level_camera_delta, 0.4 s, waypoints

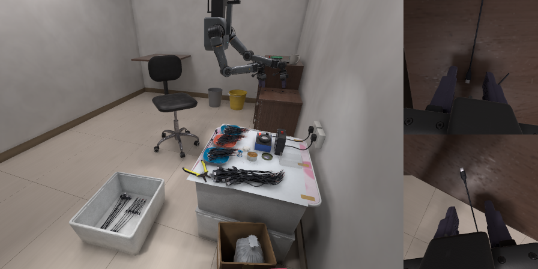R 621 526 1940, 22 97 8, 34 0 -94, 42. L 844 524 1915, 23 96 -14, -51 0 -86, 41. Base. Camera 1144, 0 49 87, 100 1 0

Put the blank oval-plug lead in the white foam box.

R525512512501497494488 L500513500501500501489 B500500500
